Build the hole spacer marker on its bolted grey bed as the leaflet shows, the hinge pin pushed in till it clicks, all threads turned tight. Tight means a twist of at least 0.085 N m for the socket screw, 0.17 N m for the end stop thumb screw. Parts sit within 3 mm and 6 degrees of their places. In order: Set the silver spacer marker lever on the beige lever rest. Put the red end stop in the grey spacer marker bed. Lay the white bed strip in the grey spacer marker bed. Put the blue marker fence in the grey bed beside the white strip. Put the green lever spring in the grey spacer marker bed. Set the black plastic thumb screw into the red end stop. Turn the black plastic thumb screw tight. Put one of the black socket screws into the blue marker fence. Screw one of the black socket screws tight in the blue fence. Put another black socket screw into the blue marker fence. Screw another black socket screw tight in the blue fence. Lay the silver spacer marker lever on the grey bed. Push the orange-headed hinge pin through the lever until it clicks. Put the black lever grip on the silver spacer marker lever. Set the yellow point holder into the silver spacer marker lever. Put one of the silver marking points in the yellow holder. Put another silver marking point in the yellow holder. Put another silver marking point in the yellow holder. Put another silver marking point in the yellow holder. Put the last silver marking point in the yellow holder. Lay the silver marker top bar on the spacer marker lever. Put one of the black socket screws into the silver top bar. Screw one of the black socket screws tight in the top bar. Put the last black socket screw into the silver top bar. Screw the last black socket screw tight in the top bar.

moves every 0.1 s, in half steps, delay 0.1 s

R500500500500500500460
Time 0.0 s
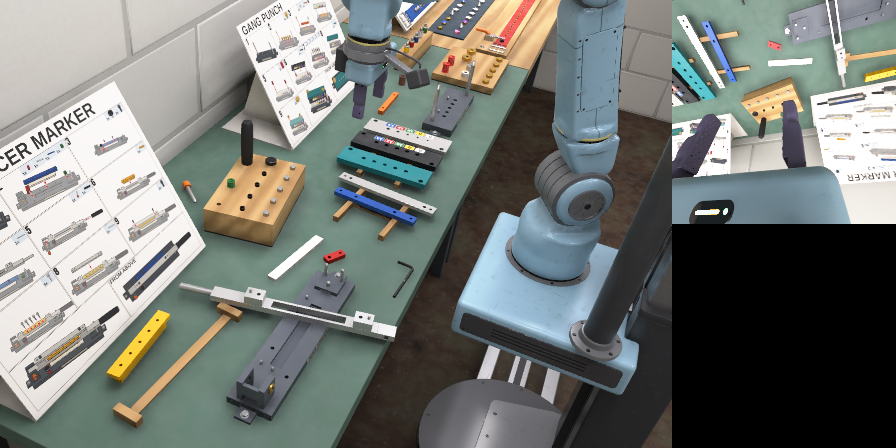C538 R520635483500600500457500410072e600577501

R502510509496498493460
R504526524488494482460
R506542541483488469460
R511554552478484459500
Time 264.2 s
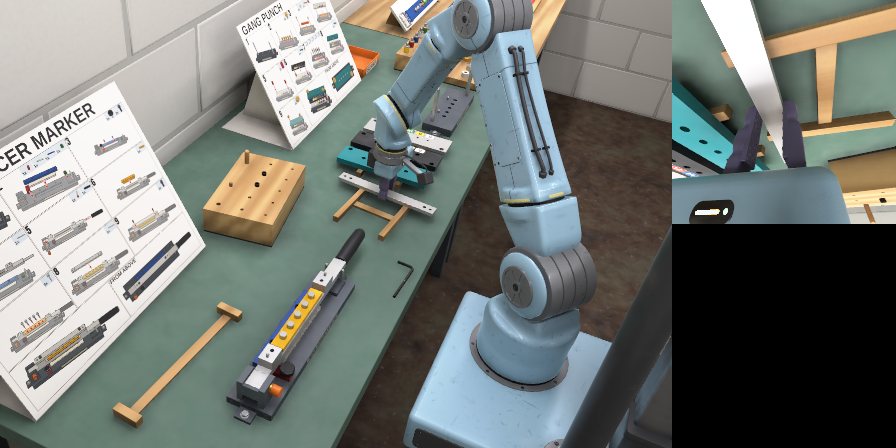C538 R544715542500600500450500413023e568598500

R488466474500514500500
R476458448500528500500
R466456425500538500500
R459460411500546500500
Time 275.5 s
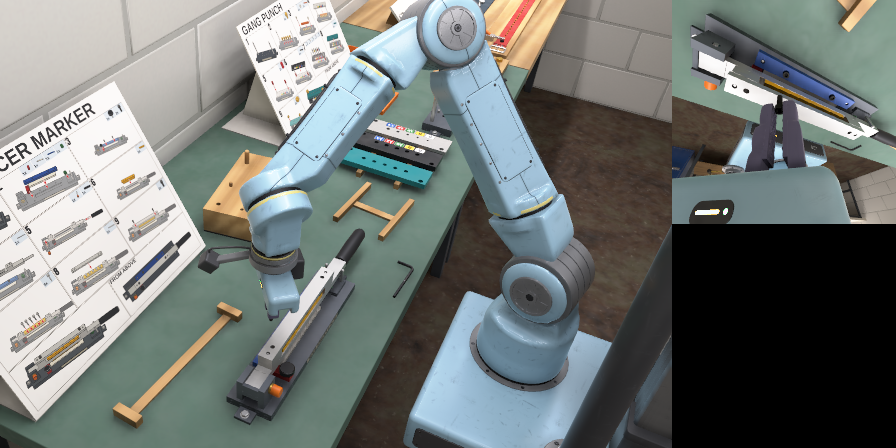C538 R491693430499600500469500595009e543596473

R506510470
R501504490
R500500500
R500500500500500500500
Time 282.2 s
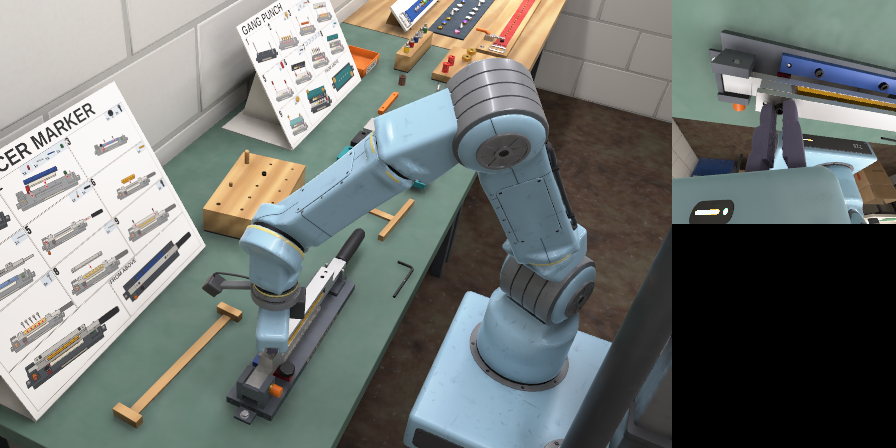C538 R493700422499600500499500600009e550592411

R500500500500500500510
R500500500500500500508
hold
hold
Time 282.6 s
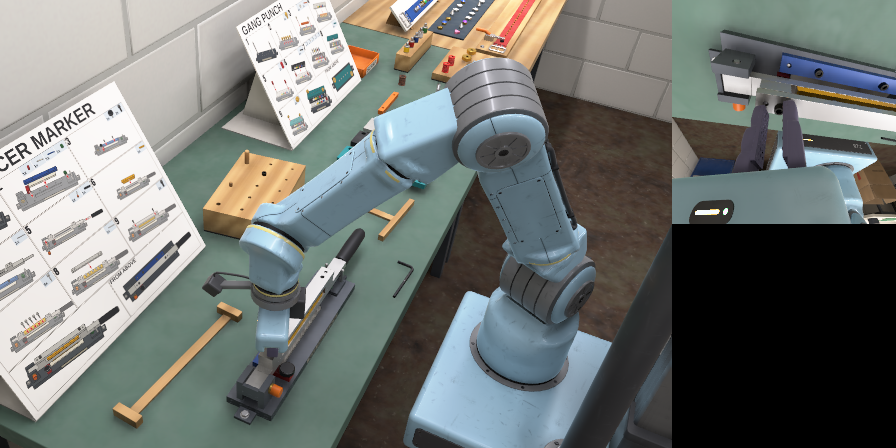C538 R493700422499600500500500600017e550592411

hold
R499500504
R499500506500488500500
R497500503500456500500
R496500501500426500500
R494500499500404500500
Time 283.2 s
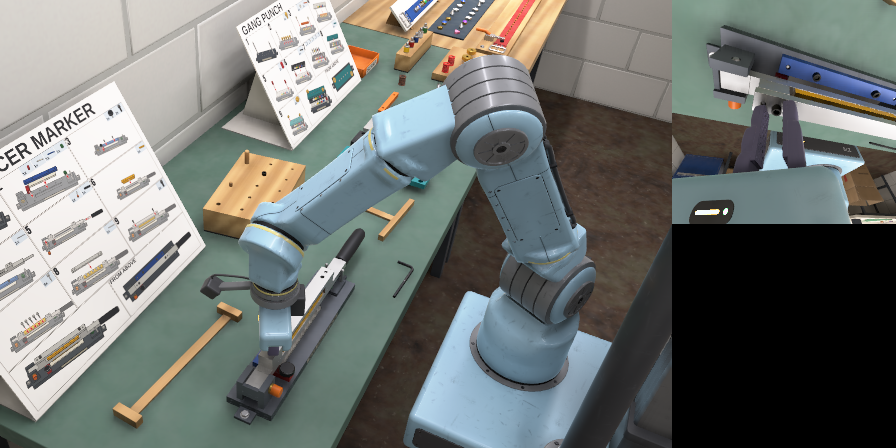C538 R492700423499600500484500599017e549591413

R493500496500390500500
R493500494500386500500
R495500495500386500500
R498500493500386500500
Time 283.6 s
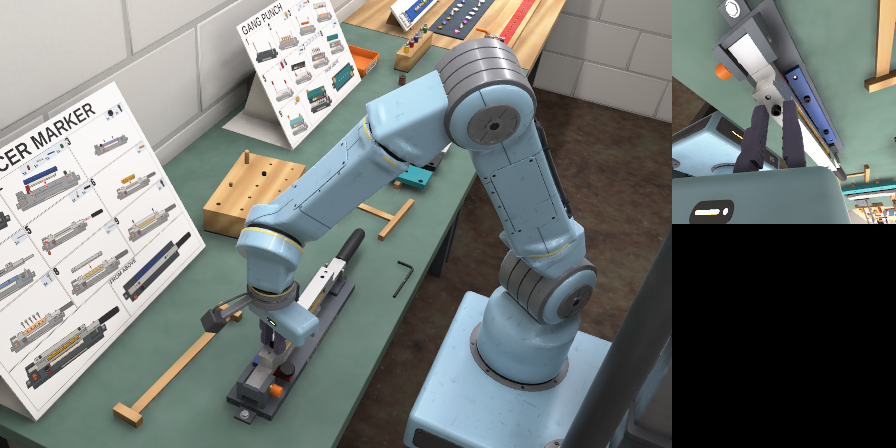C538 R491700422499600500419499559017e548590420

R498500491500386500500
R500500492500386500500
R502500492500386498500
R504500493500386498500
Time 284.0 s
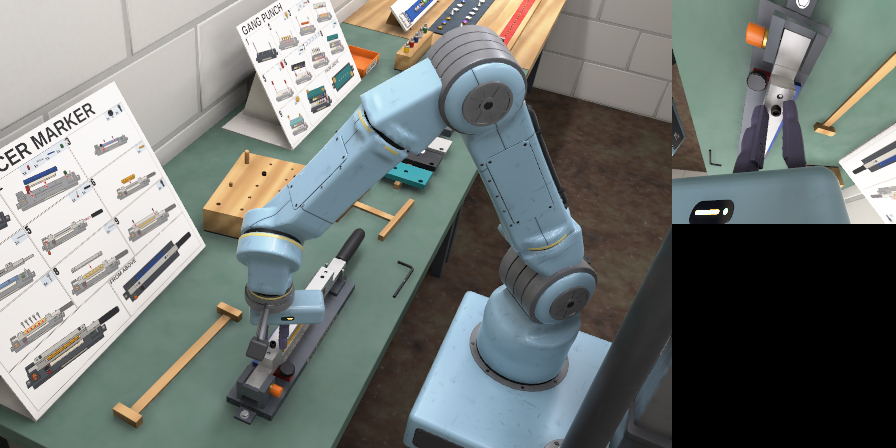C538 R491700421499600500403499478017e546589427

R503500495500386500500
R507500496500384500500
R507500496500388500500
R507500498500386500500
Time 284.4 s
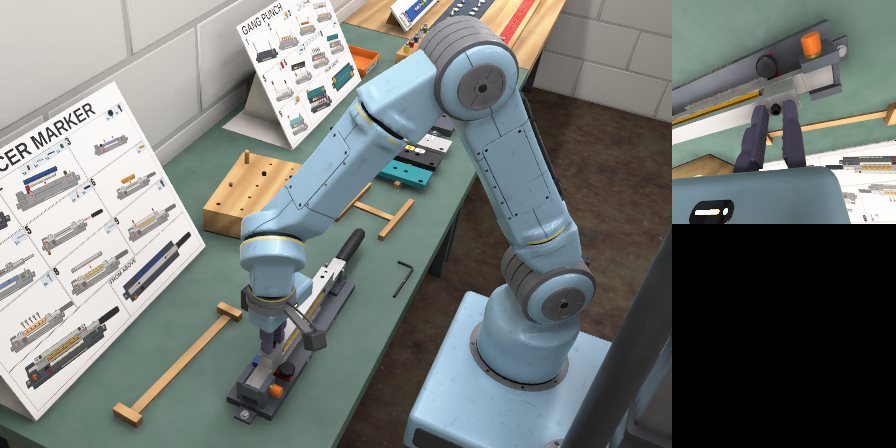C538 R492700420500600500454500411017e545589434

R508500500500386500500
R508500502500388500500
R507500504500386500500
R507500506500386500500
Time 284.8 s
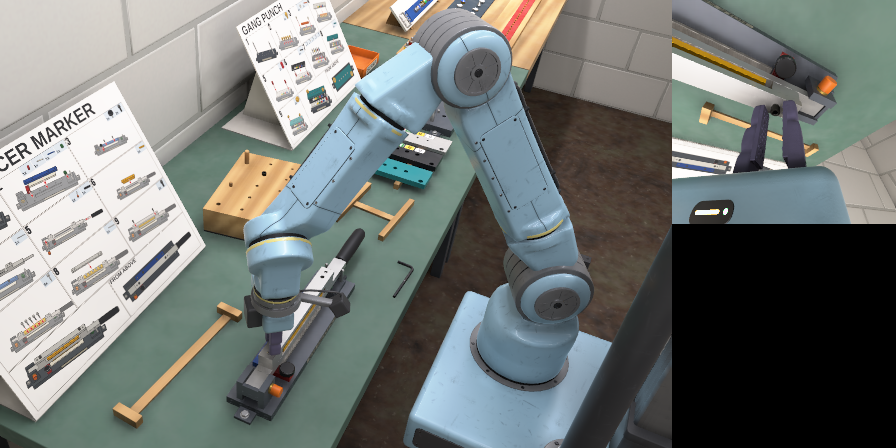C538 R493700419500600500537500407017e545589441

R507500506500388500500
R505500505500386500500
R502500507500386500500
R500500508500388500500
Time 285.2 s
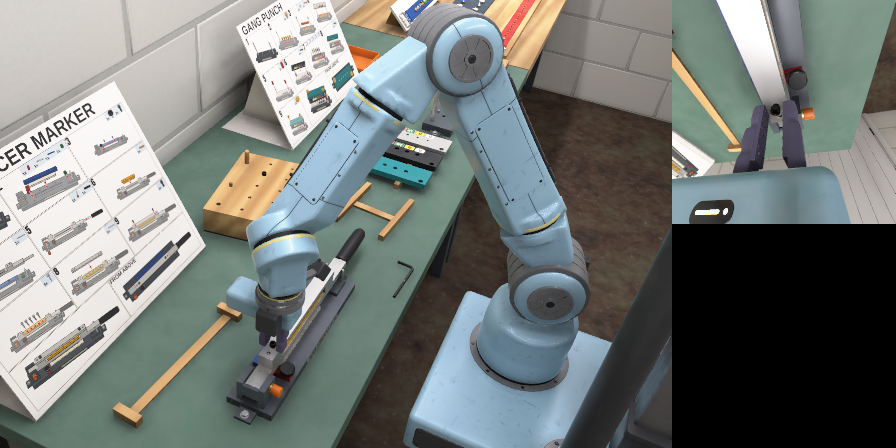C538 R494700421500600500595500469017e544590448

R498500508500386500500
R498500508500386500500
R496500507500388500500
R495500505500390500500
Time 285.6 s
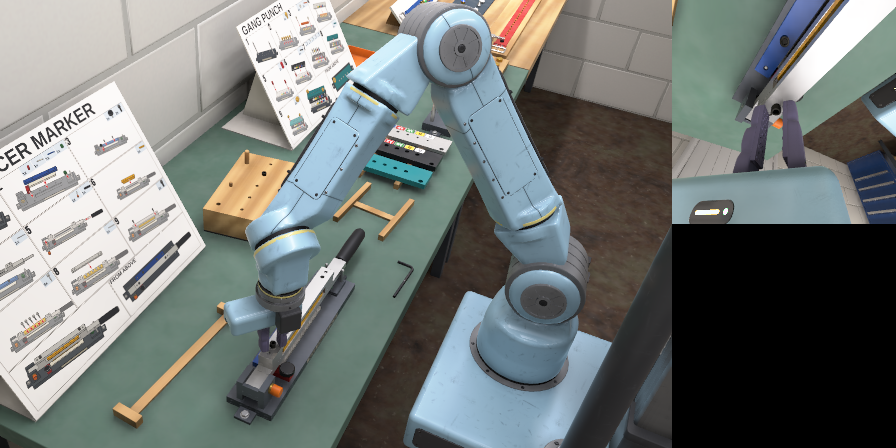C538 R494700422499600500586500551017e542592456

R493500504500392500500
R493500502500392500500
R493502502500396498500
R494502499500406498500
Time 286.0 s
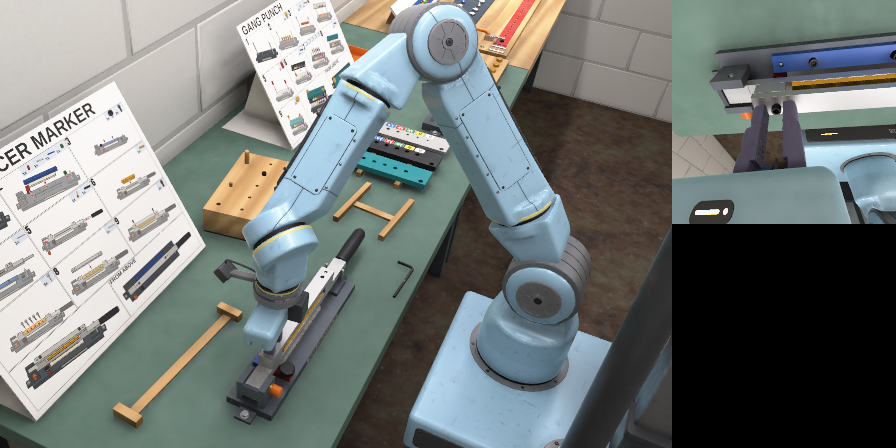C538 R493700423499600500520500598017e539595464

R497500495500422500500
R499500498500458500500
hold
R498500500500498500500
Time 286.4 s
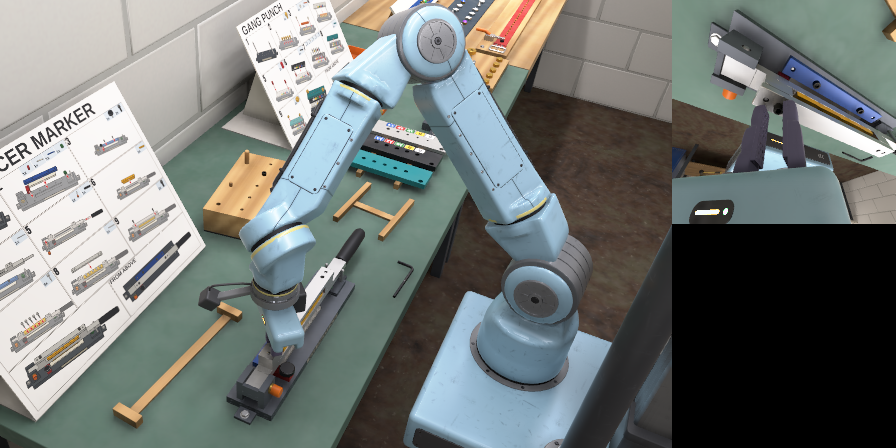C538 R492700423499600500466500594017e537598469

hold
hold
R500500500500500500483
hold
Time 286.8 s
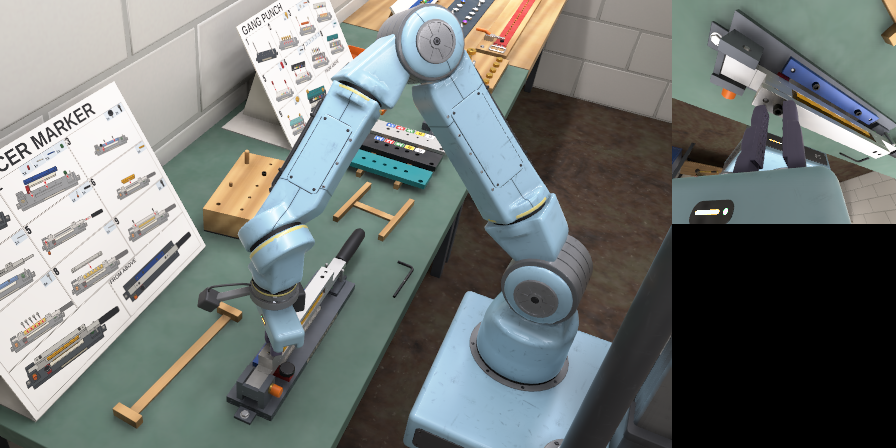C538 R492700423499600500465500594017e537599469

hold
hold
hold
hold
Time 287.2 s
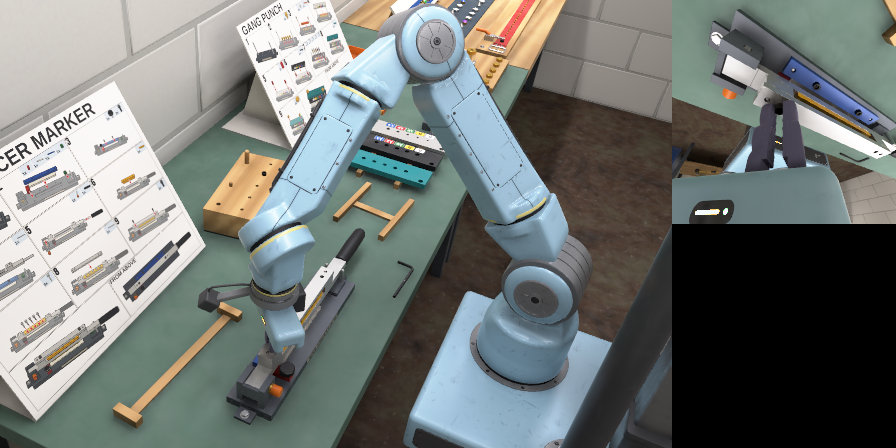C538 R492700423499600500465500593009e537599469

R500500500500508500500
R502500499500538500500
R502500499500568500500
R505500497498592500500
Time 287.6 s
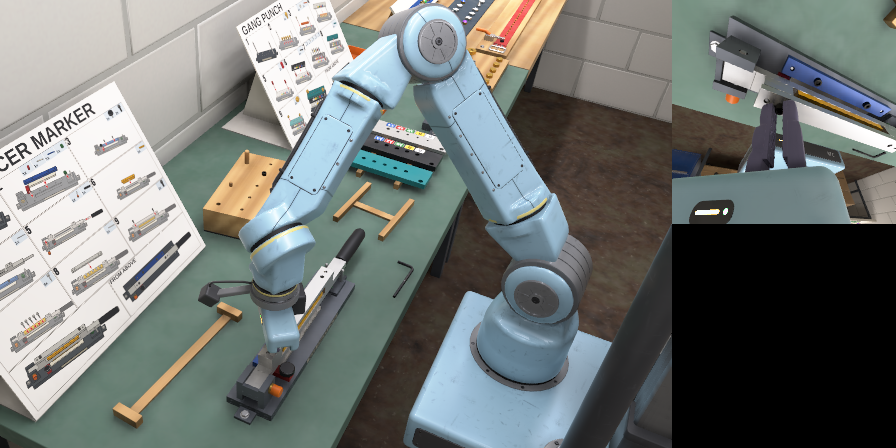C538 R492700423499600500484500599008e537598468

R505500497498602500500e510486476
R505500497500606500500
R503500497500608500500
R503500497500608500500
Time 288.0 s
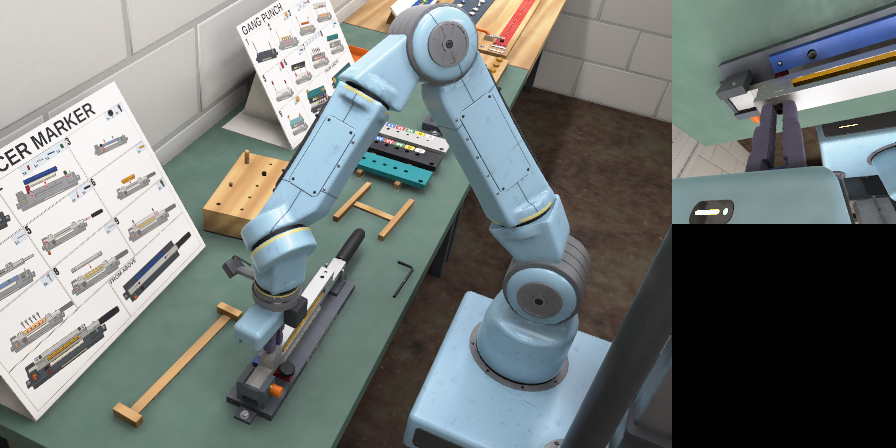C538 R493700422500600500557500582008e539595462

R503500497500614500500
R501500496500612500500
R501500496500614500500
R501500496500612500500
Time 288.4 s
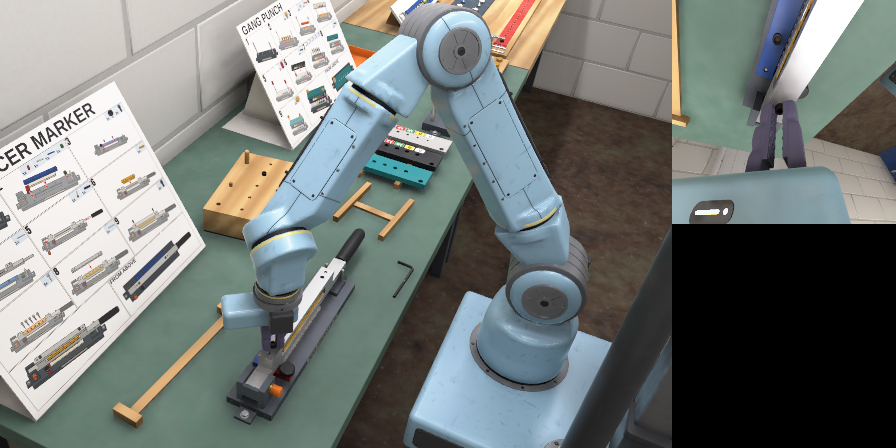C538 R494700421500600500599500512008e542592454

R499500496502616500500
R499500498502614500500
R499500498500614500500
R496500499500614500500
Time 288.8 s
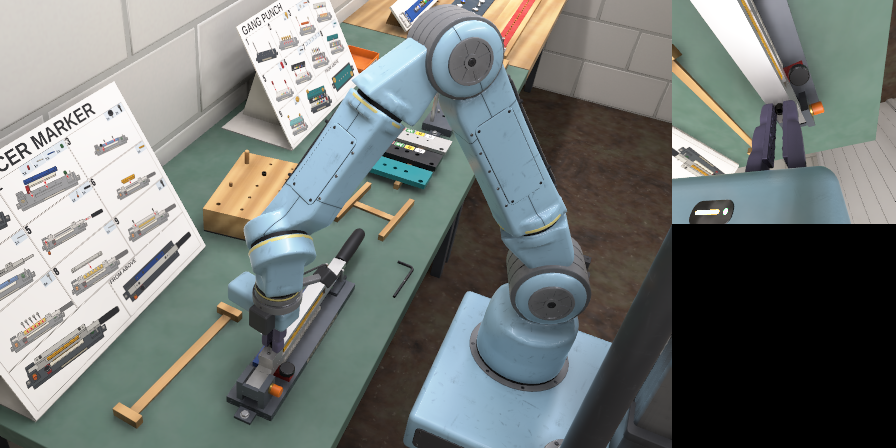C538 R493700420499600500574500432008e544590446

R496500499500614500500
R496500499500614500500
R496500499500612500500
R496500501500614500500
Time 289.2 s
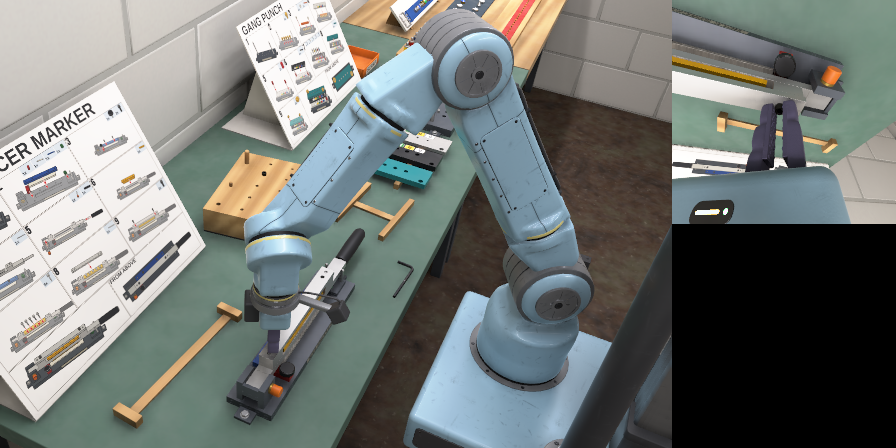C538 R493700420499600500497500400008e545589439

R496500501500614500500
R498500501500614500500
R497500503500614500500
R497500503500612500500
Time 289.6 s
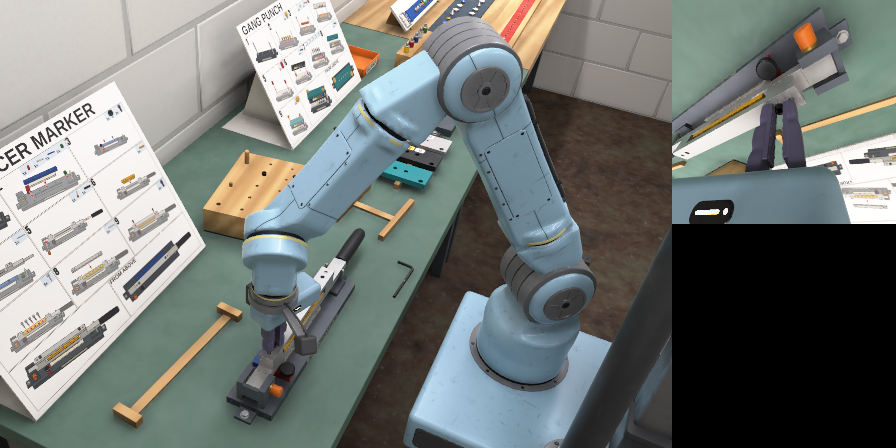C538 R492700421499600500422499438008e546589432

R499500504500612500500
R499500504500616500500
R501500504500614500500
R501500502500614500500
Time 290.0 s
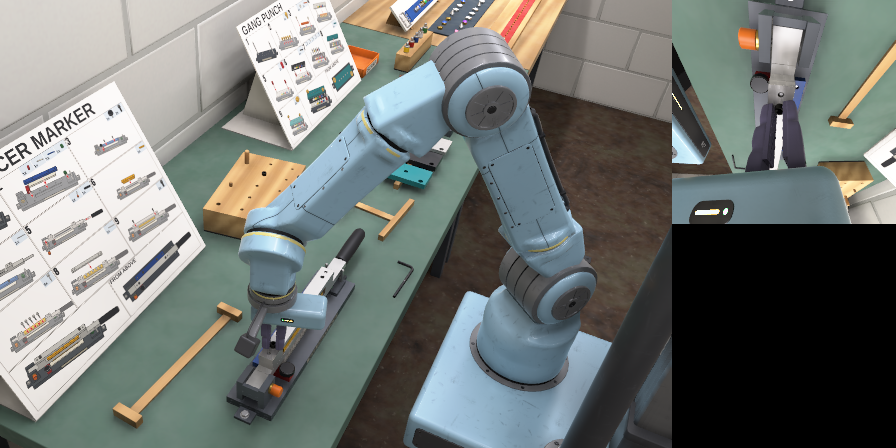C538 R491701422499600500402499519008e547589425

R503500503500614500500
R503500503500614500500
R503500503500610502500
R504500501500602502500
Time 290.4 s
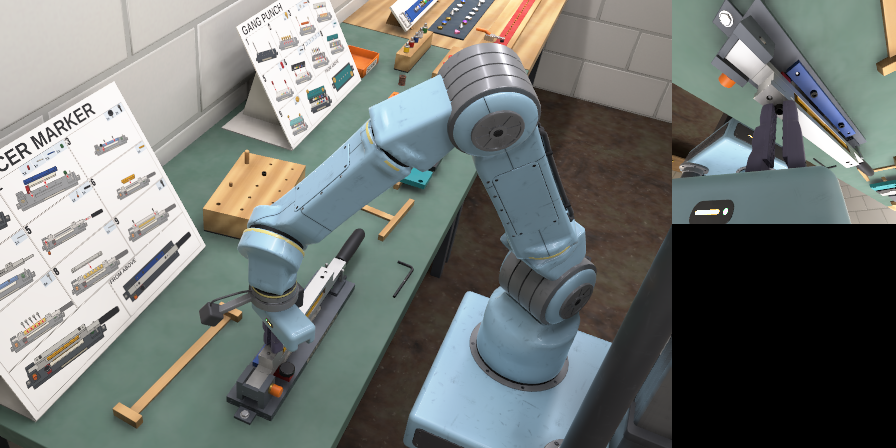C538 R492701422499600500450500586008e549591417

R504500501500584500500
R502500500500550500500e503504488
R500500500500518500500
hold
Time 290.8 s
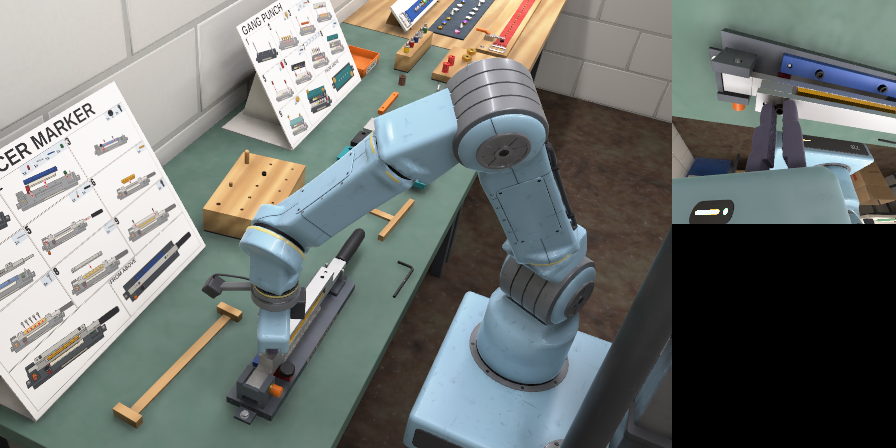C538 R493701422499600500498500600008e550592411

hold
R500500500500500500510
R500500500500500500508
hold
hold
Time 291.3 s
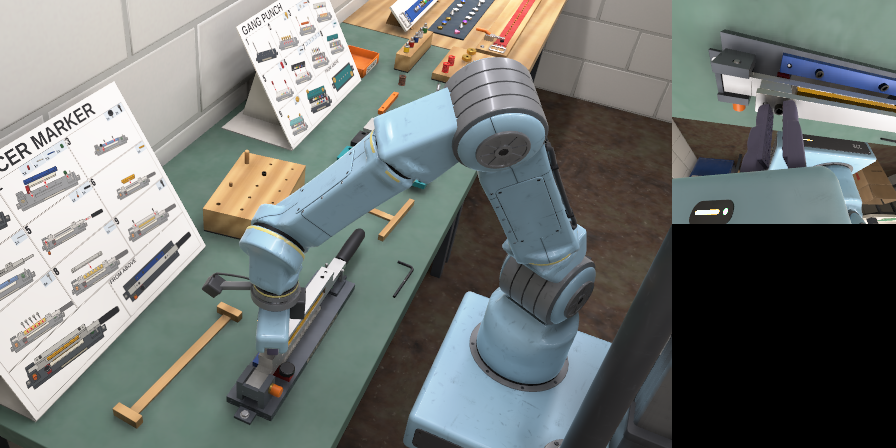C538 R493701422499600500499500600017e550592411

R500500502
R501500504
R499500506500484500500
R497500503500454500500
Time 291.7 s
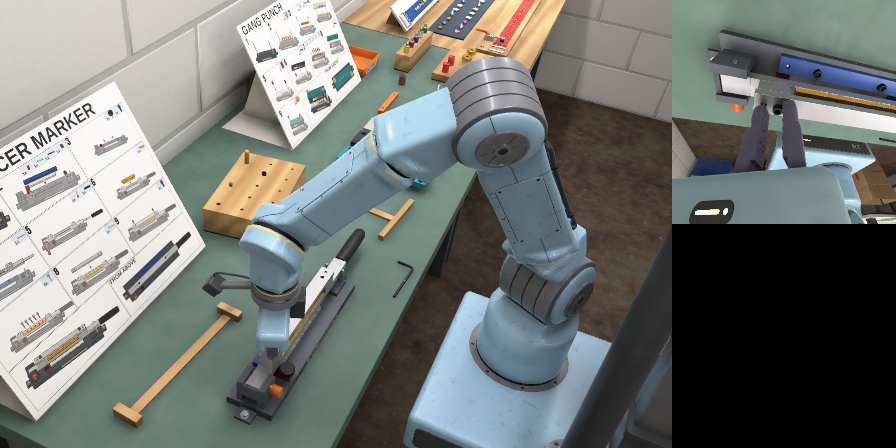C538 R493701423499600500497500600017e550592411

R494500500500424500500
R492500498500400500500
R493500496500392500500
R495500495500388500500
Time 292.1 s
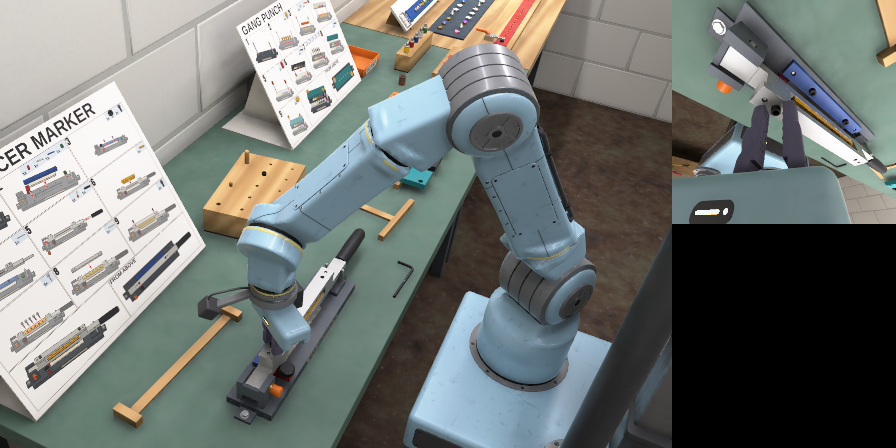C538 R491701423499600500432499573017e548591419

R498500493500386500500
R498500493500386500500
R498500493500384498500
R500500492500388498500
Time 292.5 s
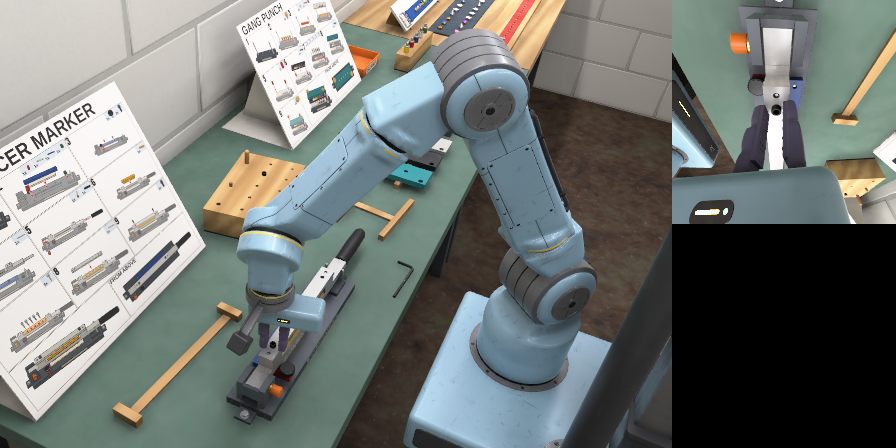C538 R491701421499600500400499506017e547590424

R502500492500388500500
R504500493500388500500
R506500493500386500500
R505500495500386500500
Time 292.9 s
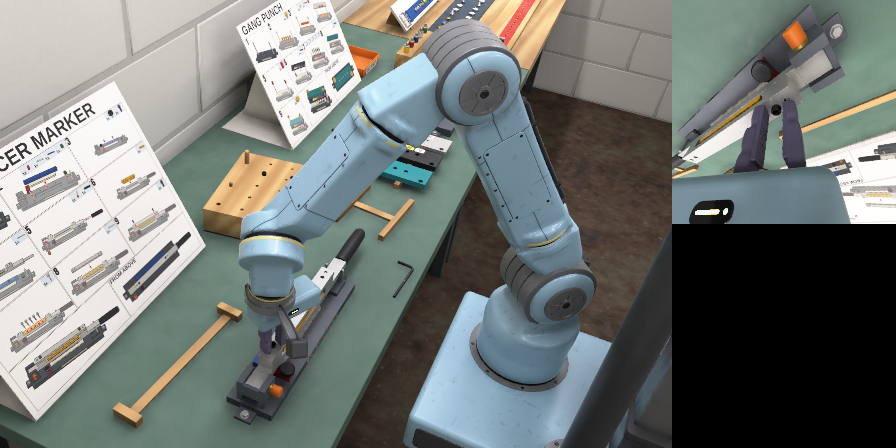C538 R491701420499600500430500429017e546589431

R507500498500384500500
R509500498500386500500
R508500500500386500500
R508500502500388500500
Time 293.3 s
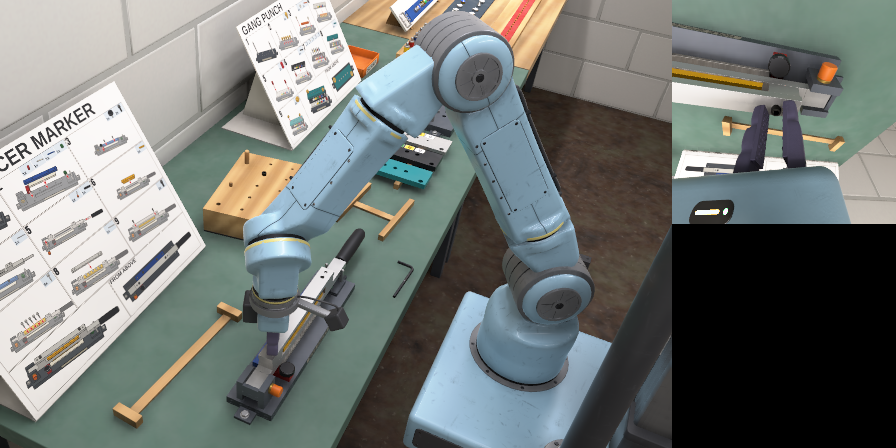C538 R493701419499600500509500400017e545589438

R507500504500388500500
R507500504500388500500
R505500505500386500500
R502500507500386500500
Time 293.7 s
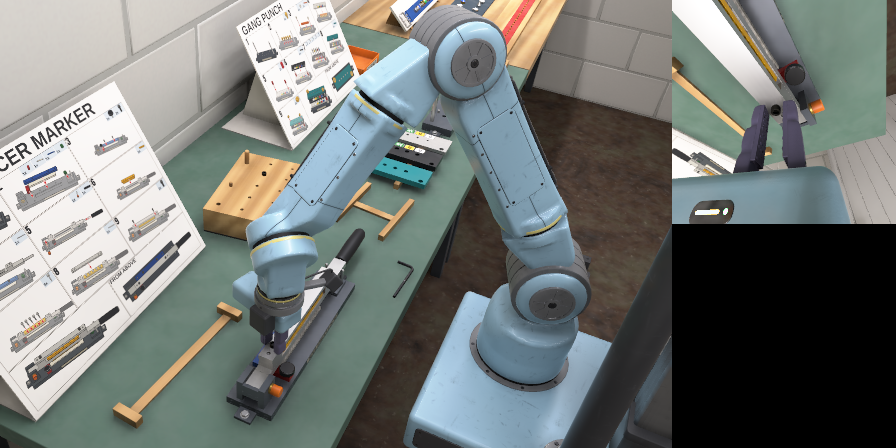C538 R494701420500600500581500441017e544590445

R502500509500386500500
R502500509500386500500
R500500508500386500500
R498500508500386500500
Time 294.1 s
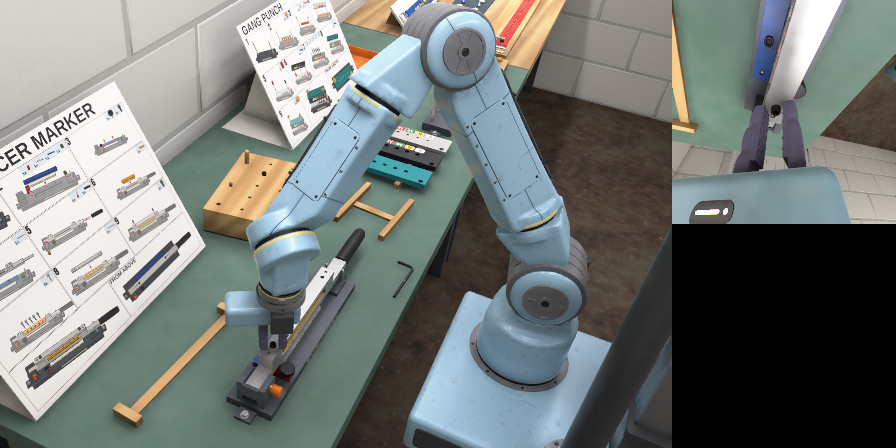C538 R495701422500600500597500523017e543591453

R494500507500388500500
R495500505500390500500
R493500504500390500500
R493500502500390500500
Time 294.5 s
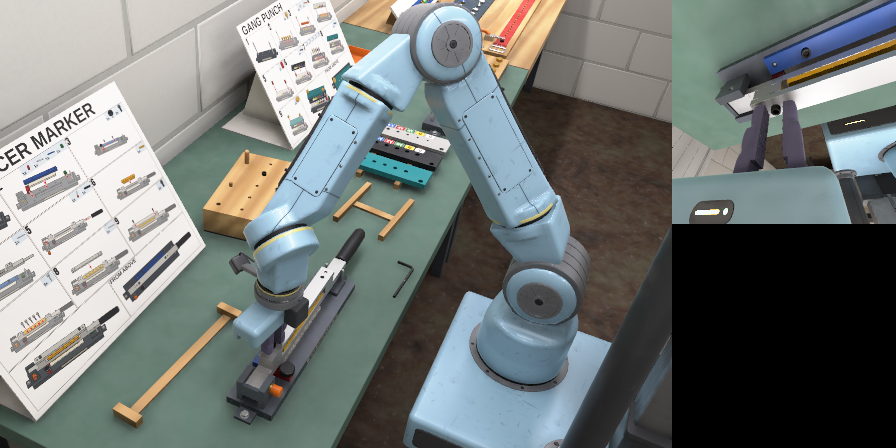C538 R494701423499600500547500588017e541594461

R494502500500396500500
R495502497500408498500
R497500495500426498500
R497500497500460500500
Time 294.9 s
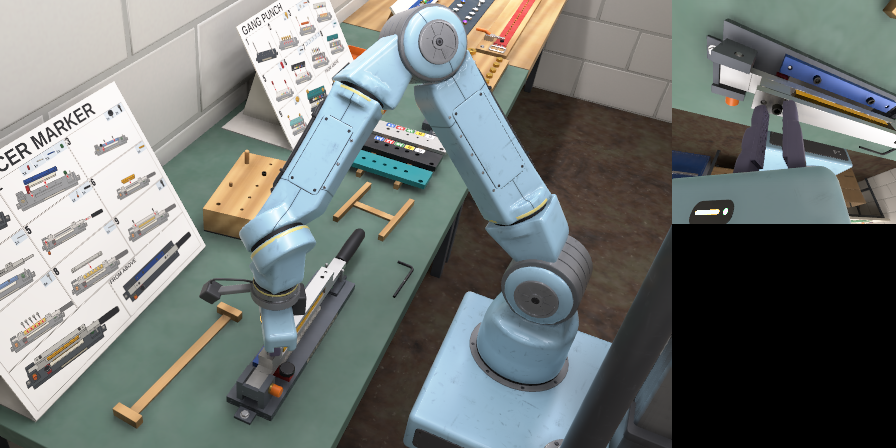C538 R492701423500600500476500597017e537598468

hold
hold
R500500500
R500500500500500500484
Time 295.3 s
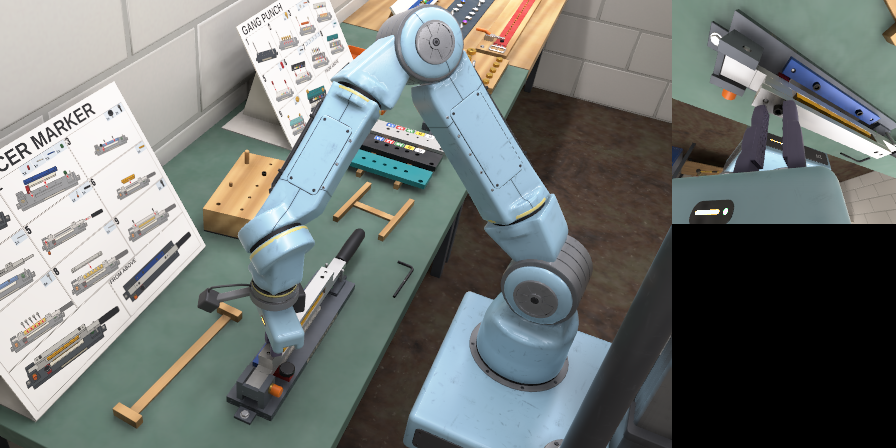C538 R492701423499600500465500594017e537599469

hold
hold
hold
hold
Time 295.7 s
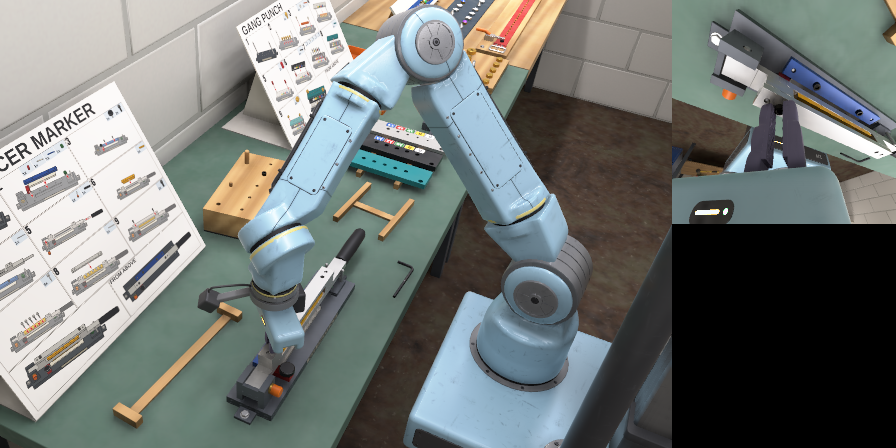C538 R492701423499600500465500594009e537599469

hold
R502500500500510500500e499502506
R502500499500540500500e501496496
R504500499500572500500
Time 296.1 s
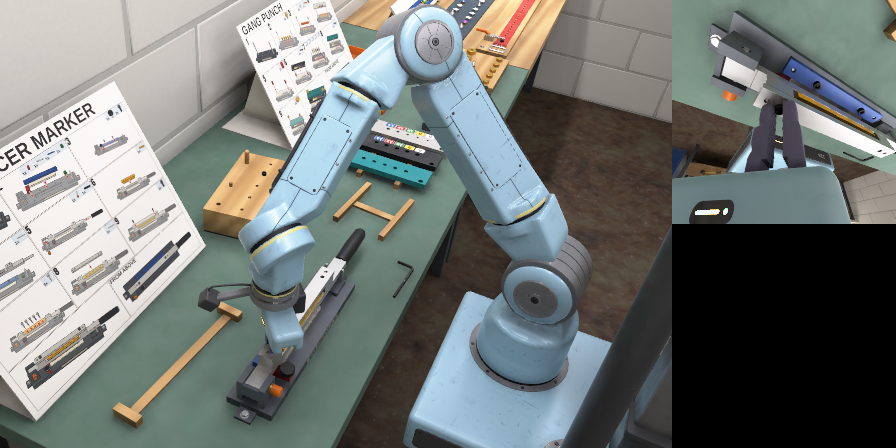C538 R492701423499600500472500596009e537599469

R505500497500592500500
R505500497498606500500
R505500497500608500500
R502500499500606500500
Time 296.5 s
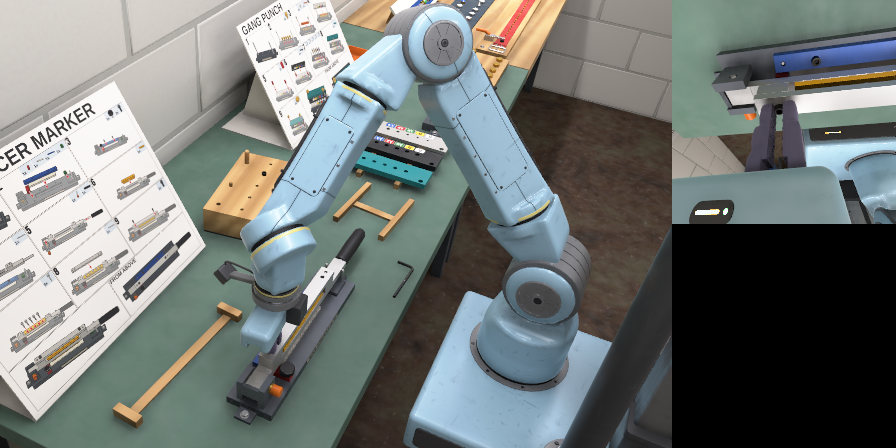C538 R493701422500600500542500591009e538596464

R503500497500610502500
R503500497500614502500
R501500496500614500500
R501500496500614500500
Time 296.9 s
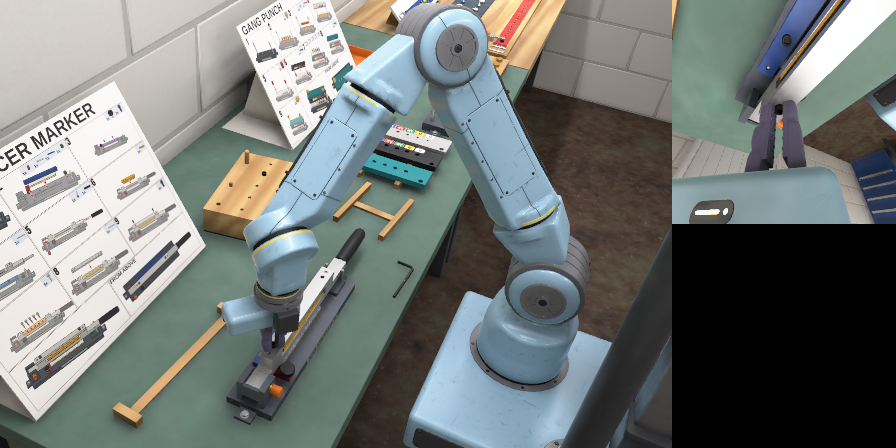C538 R494701422499600500596501530009e541592456

R499500496500612500500
R499500496500614500500
R499500498500614500500
R499500498500614500500
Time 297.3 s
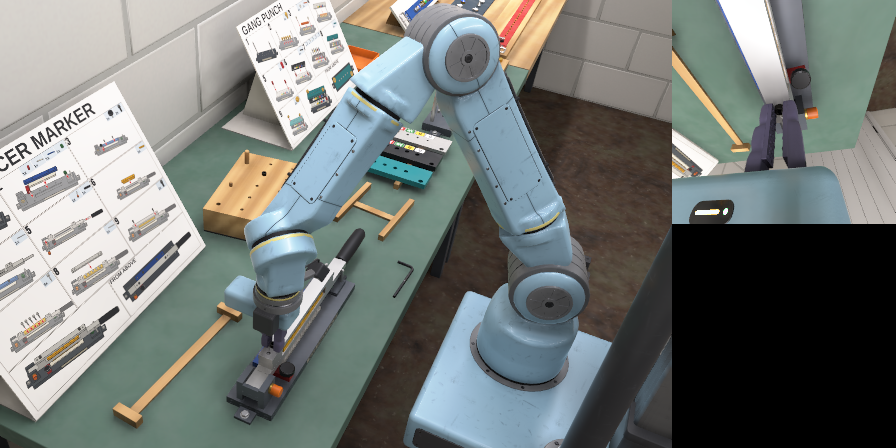C538 R493701421499600500585500447009e543590448

R497500497500612500500
R496500499500614500500
R496500499500612500500
R496500501500612500500
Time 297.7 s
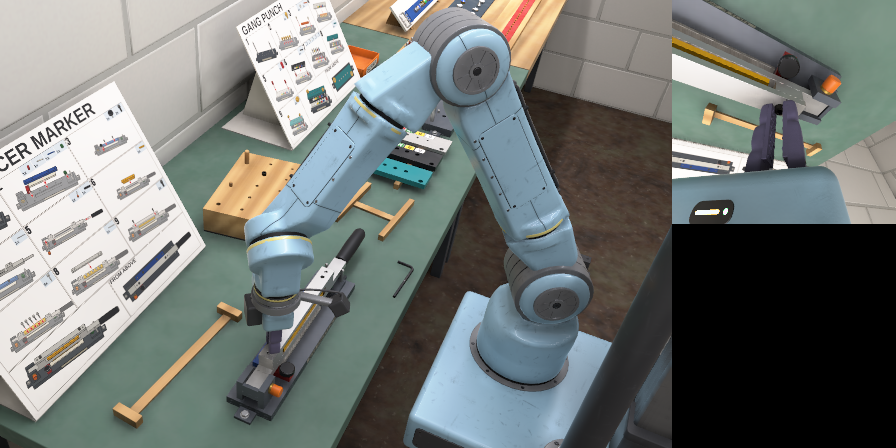C538 R493701420499600500515500401009e545589441

R496500501500616500500
R496500501500616500500
R497500503500612500500
R497500503500614500500
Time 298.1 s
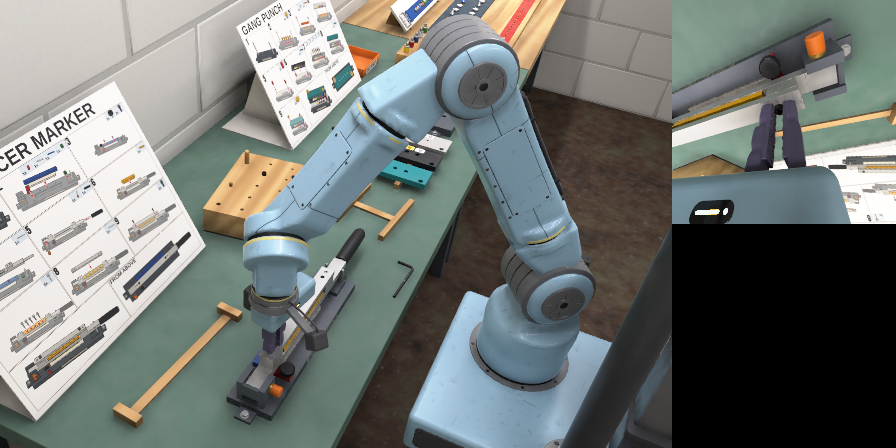C538 R492701421499600500435500424009e546589433

R499500504500614500500
R499500504500614500500
R501500504500614500500
R501500504500612500500
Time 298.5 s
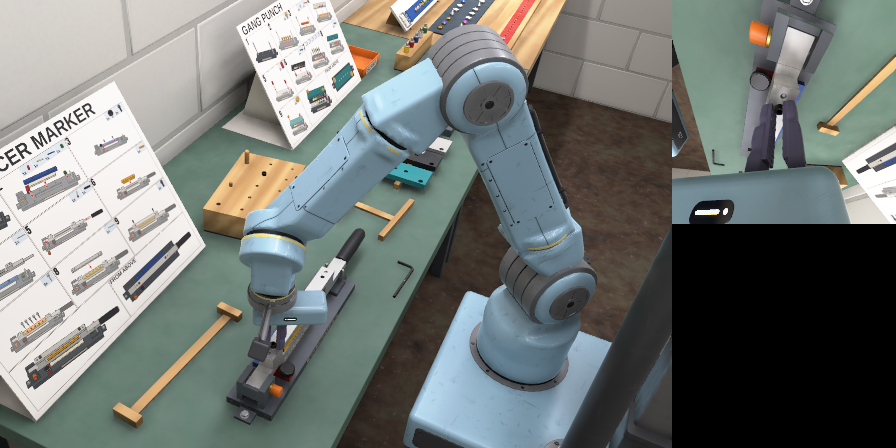C538 R492701421499600500400499500009e547589426

R501500502500614500500
R501500502500614502500
R503500503500612502500
R503500503500612500500
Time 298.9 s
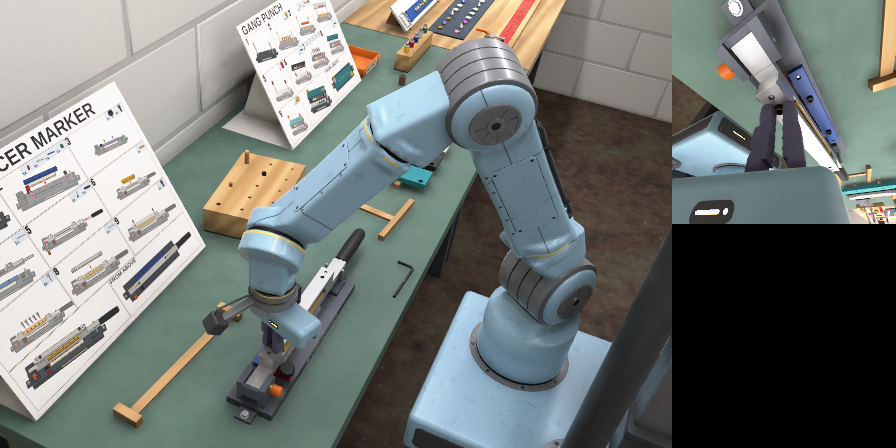C538 R492701422499600500443499582009e549591417

R504500501500600500500
R504500501500580502500
R502500500500546502500
R500500500500516500500
